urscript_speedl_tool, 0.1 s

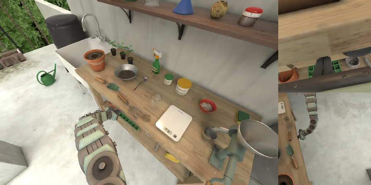R -147 836 502, 55 58 61, 74 0 -67, 0. Base. Camera 878, 0 77 64, 100 0 0

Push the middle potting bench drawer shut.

speedl(in_tool([0.011, -0.001, 0.017, 0.00, 0.00, 0.00]), a=5)
rq_move(243)
set_base([0.000, 0.000, 0.00])
